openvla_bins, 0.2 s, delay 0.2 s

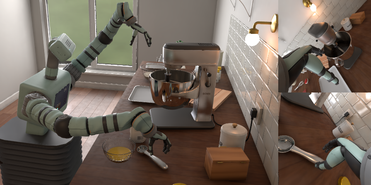R 81 248 1215, -2 93 37, 93 -12 36, 46, tips 13 10 105, 18 69 105, 3 69 105. L 6 -261 1568, -2 93 37, -99 -8 14, 81, tips 13 10 103, 18 -89 104, 3 -89 105. Camera 734, 2 -93 -36

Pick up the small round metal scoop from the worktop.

130 134 127 127 111 122 147 128 128 128 128 128 128 128 128 128 128 128 128 128 128 128 255 128 128 128 128 128 128 128 128 128
